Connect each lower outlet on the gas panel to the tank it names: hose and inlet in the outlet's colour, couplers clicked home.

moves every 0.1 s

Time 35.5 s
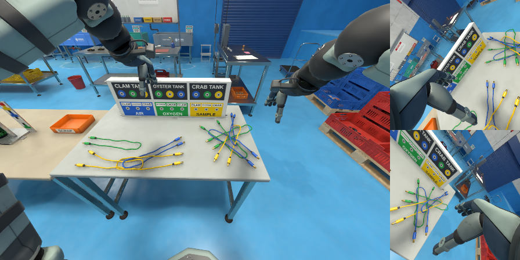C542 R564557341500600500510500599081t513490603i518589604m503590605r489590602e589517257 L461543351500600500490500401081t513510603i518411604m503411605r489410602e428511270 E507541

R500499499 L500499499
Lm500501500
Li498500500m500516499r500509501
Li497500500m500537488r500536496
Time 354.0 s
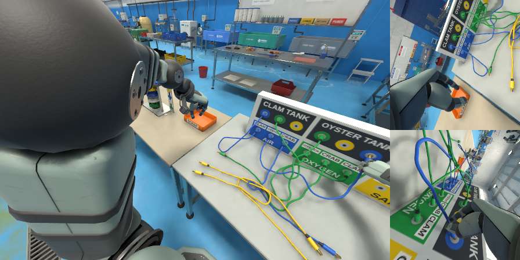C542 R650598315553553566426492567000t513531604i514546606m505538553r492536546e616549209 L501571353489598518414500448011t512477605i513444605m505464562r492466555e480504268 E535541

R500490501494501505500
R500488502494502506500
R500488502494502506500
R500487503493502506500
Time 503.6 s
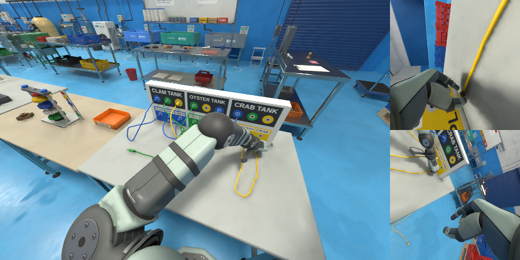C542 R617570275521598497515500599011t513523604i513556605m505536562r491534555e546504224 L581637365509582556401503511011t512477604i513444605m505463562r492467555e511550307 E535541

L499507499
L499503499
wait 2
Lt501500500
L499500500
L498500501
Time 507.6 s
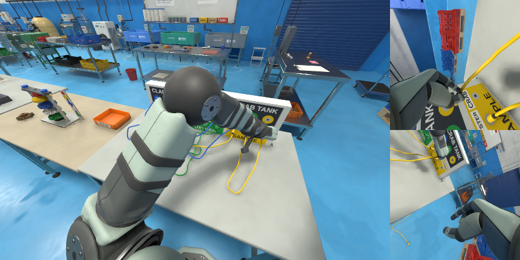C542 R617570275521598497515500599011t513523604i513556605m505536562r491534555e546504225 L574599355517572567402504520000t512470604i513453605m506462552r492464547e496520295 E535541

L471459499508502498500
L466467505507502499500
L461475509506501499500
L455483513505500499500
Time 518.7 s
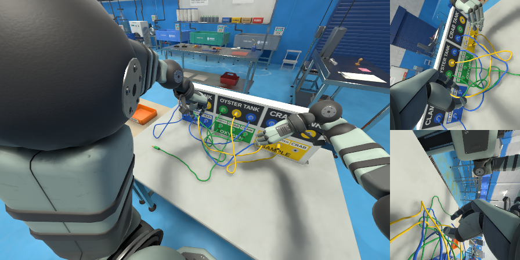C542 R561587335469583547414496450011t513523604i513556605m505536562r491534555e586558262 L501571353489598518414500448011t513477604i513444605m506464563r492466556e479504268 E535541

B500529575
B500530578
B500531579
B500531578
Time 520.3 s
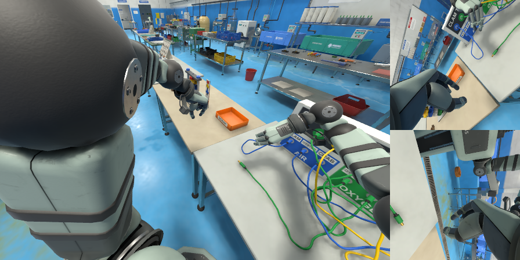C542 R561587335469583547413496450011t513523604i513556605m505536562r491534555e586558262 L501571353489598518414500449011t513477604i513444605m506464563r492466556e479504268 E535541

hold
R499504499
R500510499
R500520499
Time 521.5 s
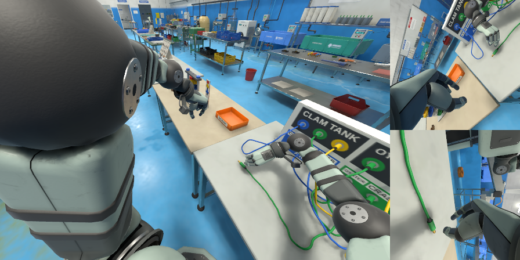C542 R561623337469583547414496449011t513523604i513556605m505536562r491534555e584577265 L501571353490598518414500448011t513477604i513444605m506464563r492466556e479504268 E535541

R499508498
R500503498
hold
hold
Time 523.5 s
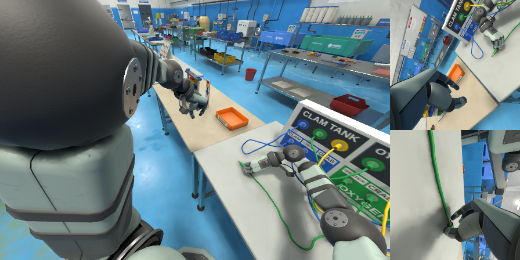C542 R563636337470582549412496453011t513523604i513556605m505536562r491534555e583586265 L501571353490598518414500448011t513477604i513444605m506464563r492466556e479504268 E535541

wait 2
R499500498
R499501498
R499502498
R499499498
hold
Rt502500500
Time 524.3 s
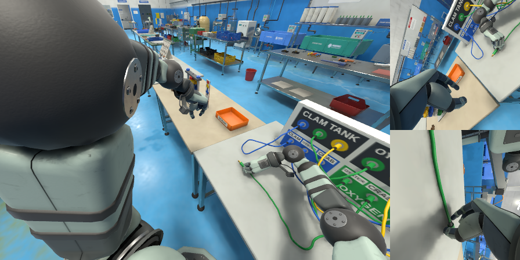C542 R563636337470582549412496453011t512523604i513556605m505536562r491534555e583586265 L501571353490598518414500448011t513477604i513444605m506464563r492466556e479504268 E535541

Rt501500500
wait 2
Rt501501500i500499500
Rt500504500i500496500
hold
Rt500504500i500495500
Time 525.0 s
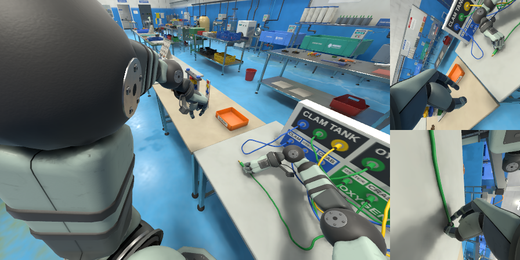C542 R563636337470582549412496453007t512525604i513553605m505536562r491534555e583586265 L501571353490598518414500448011t513477604i513444605m506464563r492466556e479504268 E535541

Rt500504500i500495500
R500499498t500504500i500495500
Rt501504500i501495500
Rt501504500i501495500
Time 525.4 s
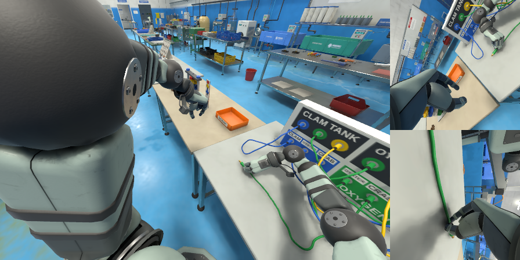C542 R563636337470582549412496453001t512529605i513548606m505536562r491534555e583586265 L501571353490598518414500448011t513477604i513444605m506464563r492466556e479504268 E535541

Rt501503499i501496499
Rt501511496i502488495m500500498r500500499
Rt502521492i504479490m500500497r500500497
Rt502523491i504477490
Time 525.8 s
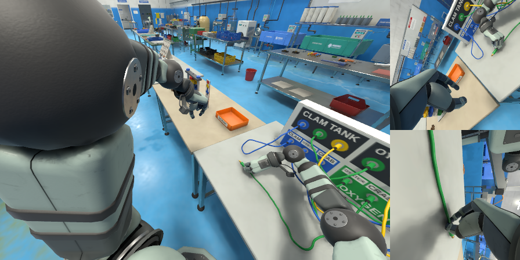C542 R563636337470582549412496453000t513531604i514547605m505537561r491534554e583586265 L501571353490598518414500448011t513477604i513444605m506464563r492466556e479504268 E535541

Ri504478490m500500497
Rr500500498
Ri504478489m500500497r500500498
Rr500500498
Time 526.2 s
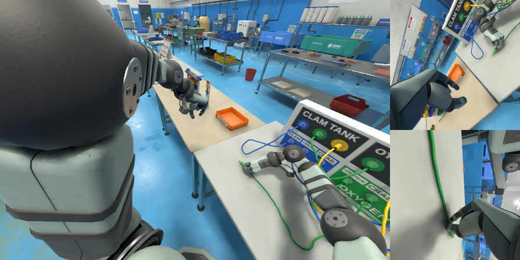C542 R563636337470582549412496453000t513531604i514546606m505537557r491534551e583586265 L501571353490598518414500448011t513477604i513444605m506464563r492466556e479504268 E535541

Rm500500497r500501498
E499500
Rm500500498r500501498 E486500
E461500
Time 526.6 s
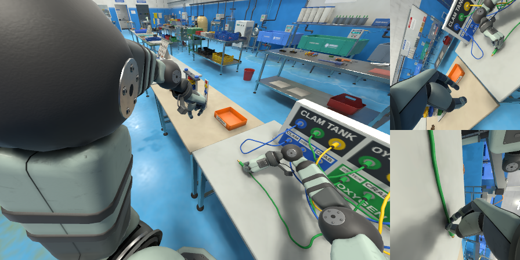C542 R560636339469582548413496450000t513531604i514546606m505537554r491535549e582586267 L498571353489598517416500446011t513477604i513444605m506464563r492466556e478504267 E533541

E428500
Rm500501499r500501499 E396500
E370500
E353500
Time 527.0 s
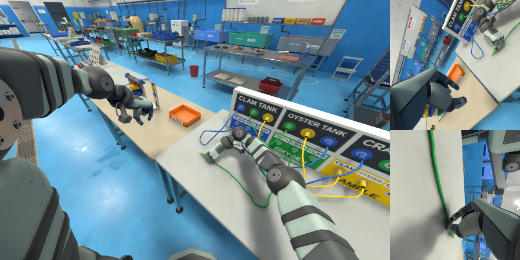C542 R507636354452582530443496418000t513531604i514546606m505538553r491536547e557586298 L445571340483598511447500415011t513477604i513444605m506464563r492466556e464504254 E508541

E349500
E357500
E375500
E404500
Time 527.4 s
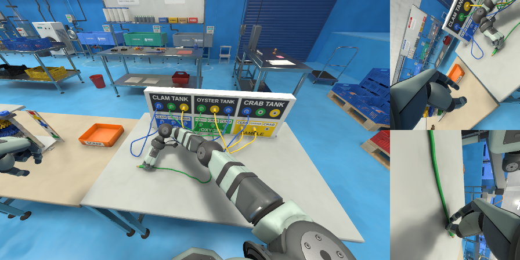C542 R435636335443582498499496400000t513531604i514546606m505538553r491536547e508586318 L391571289479598499504500400011t513477604i513444605m506464563r492466556e455504228 E474541

E439500
hold
hold
hold
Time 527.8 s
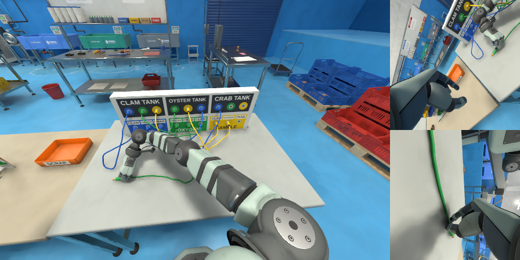C542 R419636324444582489514496401000t513531604i514546606m505538553r491536547e494586318 L383571271480598496519500402011t513477604i513444605m506464563r492466556e456504221 E465541

hold
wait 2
R501497499
R502493499t503523490i504477488m500500499
R504486499501501501500
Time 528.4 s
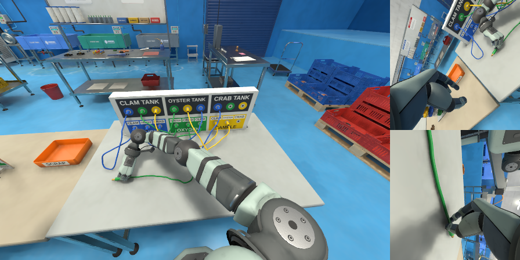C542 R419635324444582489515496401000t513531604i514546606m505538553r491536547e494585318 L383571271480598496519500402011t513477604i513444605m506464563r492466556e456504221 E465541

R506480499501503501500
R510470499500504501500e506464508
R514463499499505502500e509445506
R519457501500508502500e511428500
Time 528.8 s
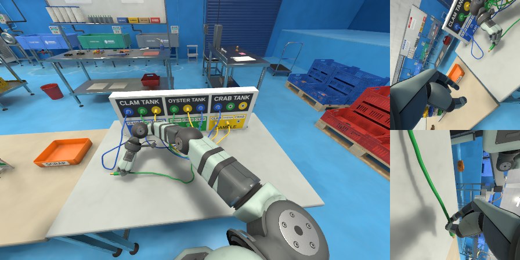C542 R422624324442581492509497400000t513531604i514546606m505538553r491536547e496569320 L383571271480598496519500402011t513477604i513444605m506464563r492466556e456504221 E465541

R522455502500511502500e518424494
R525456502500512503500e523433490
R528459504500513503500e526444488
R531463508500514503500
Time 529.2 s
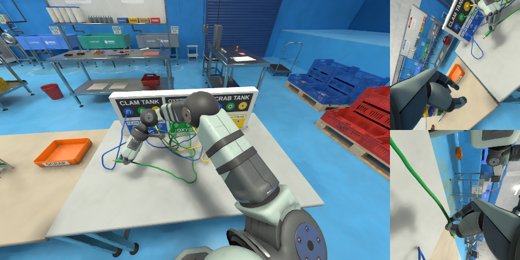C542 R432605327438578503491497400000t512531604i514546606m505538553r491536547e505539316 L383571271480598496519500402011t513477604i513444605m506464563r492466556e456504221 E465541

R533466511501516503500
R536468514501518504500
R538470514502519504500
R539471515502519504500
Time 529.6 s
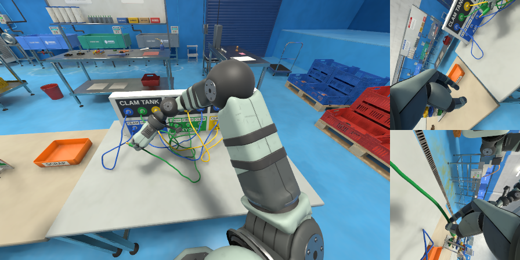C542 R446591333436574521466498406000t512531604i514546606m505538553r491536547e518521308 L383571271480598496519500402011t513477604i513444605m506464563r492466556e456504221 E465541

R539471516502519504500
R539474516501520503500e525478477
R540477517502520503500e522481476
R540481517503520503500e521484477
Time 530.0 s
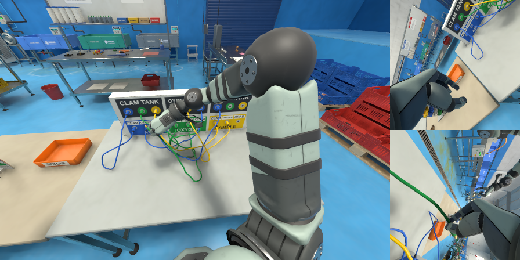C542 R463580341441570541441497419000t512531604i514546606m505538553r491536547e530511298 L383571271480598496519500402011t513477604i513444605m506464563r492466556e455504221 E465541

R541484518503521503500
R543488519502522502500
R544491519502521501500e502492481
R544492520503522501500e489495484
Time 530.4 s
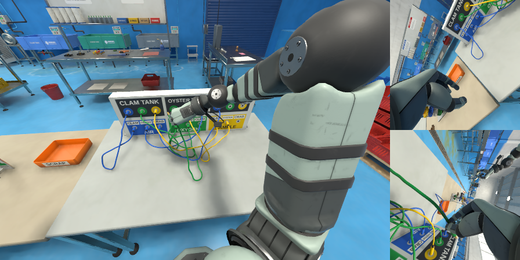C542 R482575351455567559419497442000t512531604i514546606m505538553r491536547e536506289 L383571271480598496519500402011t513477604i513444605m506464563r492466556e455504222 E465541

R542493520504522501500e485497488
R542494519503522502500e489498491
R544495518503522502500e494498493
R544497517503522501500e493499495
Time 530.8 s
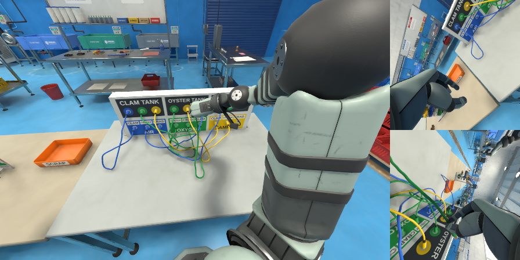C542 R501573360475563574404496471000t512531604i514546606m505538553r491536547e533504284 L383571271480598496519500402011t513477604i513444605m506464563r492466556e455504222 E465541

R545500516503523500500e486502499
R545504514503524500500e484503502
R544507512504524500500e482506507
R545508511503524499500e485506509
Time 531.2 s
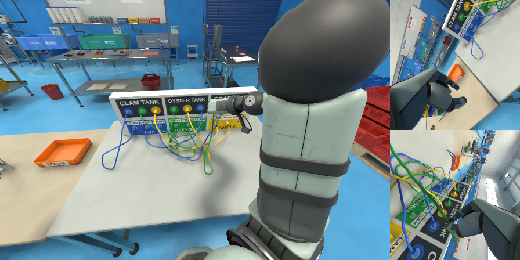C542 R521574367502559581400496505000t513531604i514546606m505538553r491536547e527506285 L383571271480598496519500402011t513477604i513444605m506464563r492466556e455504222 E465541

R545509511503523499500e485508512
R544510510503522500500e486510517
R542511509502520500500e490510517
R541511508501518500500
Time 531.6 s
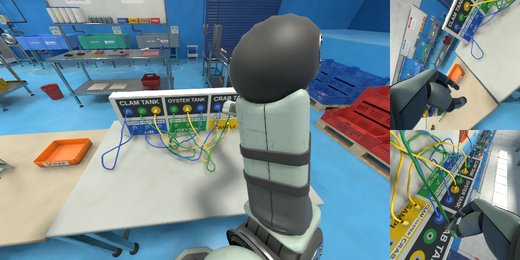C542 R541579372528556578407496536000t513531604i514546606m505538553r491536547e522509291 L383571271480598496519500402011t513477604i513444605m506464563r492466556e455504222 E465541

R540511508500517500500
R536511507500513500500
R530511508501508499500
R522510509502501500500
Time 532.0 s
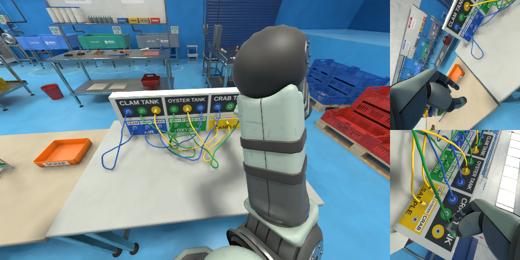C542 R556584376542556572415496553000t513531604i514546606m505538553r491536547e526511297 L383571271480598496519500402011t513477604i513444605m506464563r492466556e455504222 E465541

R513510509502494500500
R504508510502485500500
R497507511502479500500
R493507512503475501500e551513516
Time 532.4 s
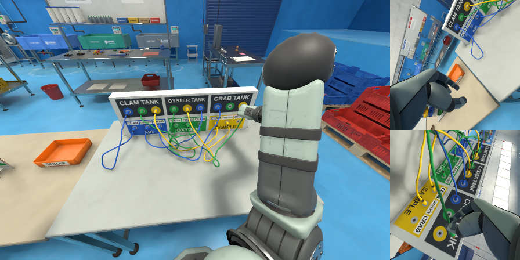C542 R558588381528554579407495536000t513531604i514546606m505538553r491536547e542514305 L383571271480598496519500402011t513477604i513444605m506464563r492466556e455504221 E465541

R491508512503474501500e553516513
R491509512503475501500e549520511
R492509512502477501500e539524513
R493510511502481500500e532525512
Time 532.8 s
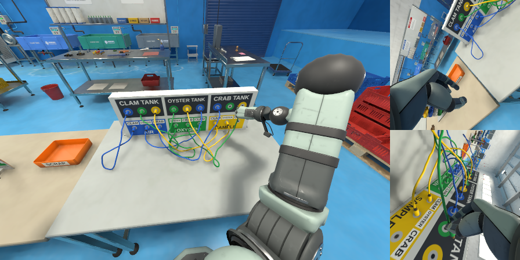C542 R553592387496551586400492500000t513531604i514546606m505538553r491536547e561522310 L383571271480598496519500402011t513477604i513444605m506464563r492466556e455504222 E465541

R494512510502486500500e528523509
R496512507501491500500e520519508
R498510504501495500500
R499507502
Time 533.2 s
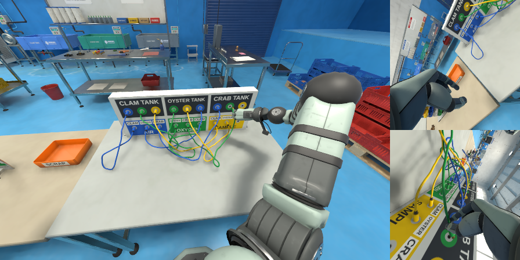C542 R551597391483549585401492485000t513531604i514546606m505538553r491536547e570530314 L383571271480598496519500402011t513477604i513444605m506464563r492466556e455504221 E465541

R499505501500500500500
R499502500
hold
hold
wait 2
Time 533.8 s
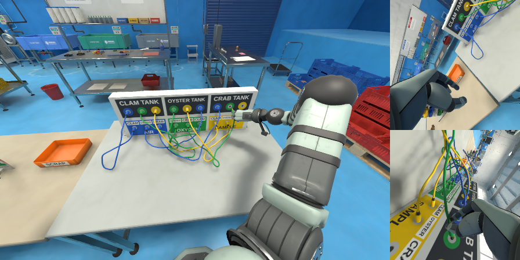C542 R551599391483550585401492485000t513531604i514546606m505538553r491536547e570531315 L383571271480598496519500402011t513477604i513444605m506464563r492466556e455504221 E465541

R499499498
R498499498
hold
hold
hold
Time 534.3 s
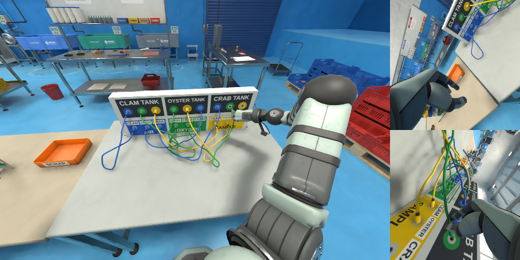C542 R550599391483549585401492485000t513531604i514546606m505538553r491536547e570531315 L383571271480598496519500402011t513477604i513444605m506464563r492466556e455504221 E465541

R498499501
R497499503
R497499506
R497498507
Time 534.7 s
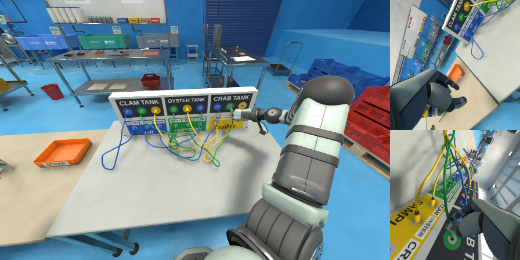C542 R549599394483549585401492485000t513531604i514546606m505538553r491536547e570532315 L383571271480598496519500402011t513477604i513444605m506464563r492466556e455504221 E465541

R497499506
R498499505
R499498504499500500500
R499496503498500500500
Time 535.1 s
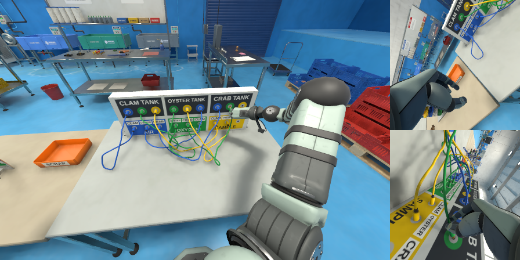C542 R549599396483551585401492485000t513531604i514546606m505538553r491536547e570533316 L383571271480598496519500402011t513477604i513444605m506464563r492466556e455504221 E465541

R500494502495501499500
R500492501492501499500
R500490500491501499500
R500489501491501499500
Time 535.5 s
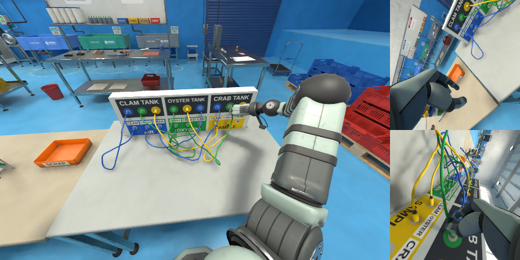C542 R549597396485560578401492487000t513531604i514546606m505538553r491536547e568531316 L383571271480598496519500402011t513477604i513444605m506464563r492466556e455504222 E465541

R500489501490501499500
R500489502490502498500
R500491502492502498500
R499493501495501499500
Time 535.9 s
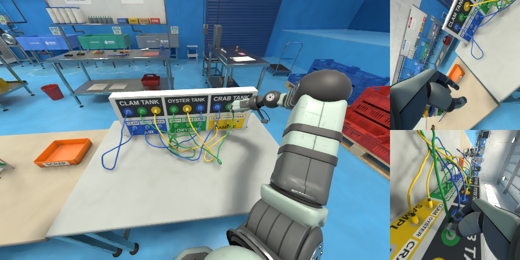C542 R549593396488571570401492490000t513531605i514546606m505538553r491536547e566529315 L383571271480598496519500402011t513477604i513444605m506464563r492466556e455504222 E465541

R500496501
hold
R500499501500500500500
hold
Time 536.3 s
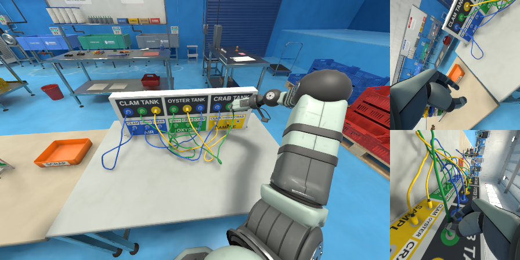C542 R549593396488572568401492490000t513531605i514546606m505538553r491536547e566529315 L383571271480598496519500402011t513477604i513444605m506464563r492466556e455504222 E465541

hold
R500498502t503527488i505473486
R499498504t503530485i506471483
R499498505t503530484i506470482
R499499506t503530484
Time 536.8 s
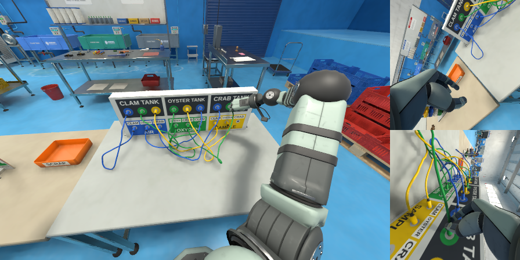C541 R548593397487572569401492490000t513531604i514546606m505538552r491536547e566529316 L383571271480598496519500402011t513477604i513444605m506464563r492466556e455504222 E465541

R499500506501501500500
R499499507
R499499509
R499500512
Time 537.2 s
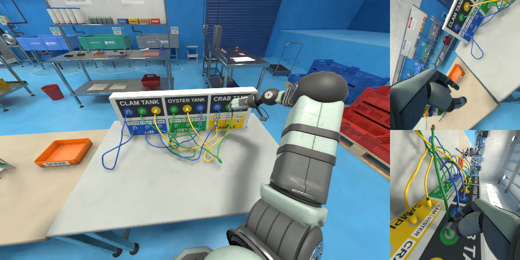C541 R548593399488572568401492491000t515532604i514546606m505538552r491536547e566530317 L383571271480598496519500402011t513477604i513444605m506464563r492466556e455504223 E465541

R499501514
R500502515
hold
hold
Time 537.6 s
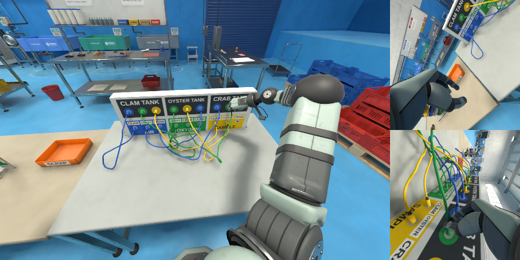C541 R548593401487572568401492490000t517531604i514546606m505538552r491536547e566532319 L383571272480598497519501402011t513477604i513444605m506464563r492466556e455504224 E465541

hold
R502503513503501500500t501535480i507465477
R503502511t501536478i507464475
R503502510503501500500
R504502509503501500500
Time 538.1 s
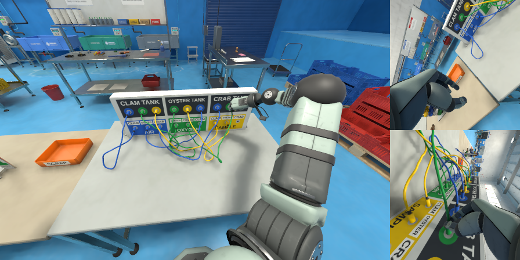C541 R548592400487571569401492490000t517532604i514546606m505538552r491536547e567531318 L383571272480598497519501402011t513477604i513444605m506464563r492466556e455504223 E465541

R504502509503501501500
R504502510
R503502513502502500500
R503502515
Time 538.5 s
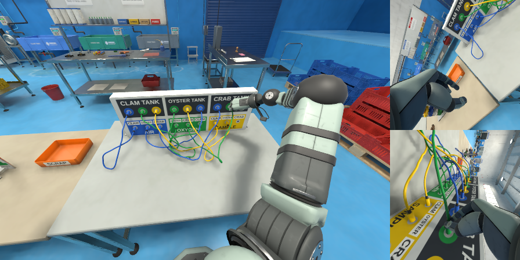C541 R549592401486569571401491490000t517532604i514546606m505538552r491536547e567532318 L383571272480598497519501402011t513477604i513444605m506464563r492466556e455504223 E465541

R502504514
R501504515
hold
hold
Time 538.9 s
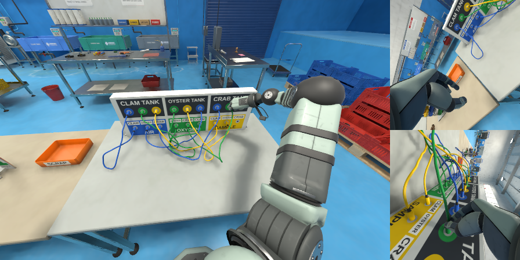C541 R548592402486570571401491489000t517532604i515546606m505538552r491536547e568533320 L383571272480598497519501402011t513477604i513444605m506464563r492466556e455504224 E465541

hold
R503503508t501533481i506467478m500500501
R503502502t499518492i503482491m500499504r500499503
R503502501t497499499i499502498m500498507r500498507
Rt497492500i499509500m500499505r500500506
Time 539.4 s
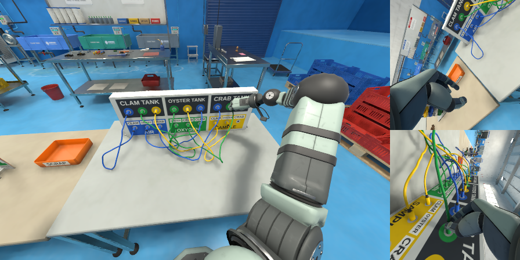C541 R549592400487569571401491490000t515531604i513547605m505536556r491535550e567531316 L383571271480598496519500402011t513477604i513444605m506464563r492466556e455504222 E465541

Rt497491500i499510500m500500503r500500505
R502499501t497491500i499510500m500500502r500499503
R501496500t499496500i499508500m500500502
R499493499t500499500i499503500m500500502
